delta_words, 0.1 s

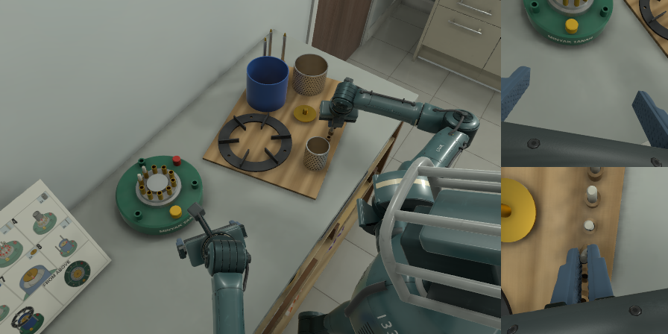R 286 1065 949, 4 94 34, 100 0 -10, 8. L -80 867 445, -24 76 61, 93 -1 37, 110. Base. Camera 1127, 1 81 59, 100 -2 0

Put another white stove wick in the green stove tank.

R left 11 up 23 near 6 tipaway 0 close 8 L right 0
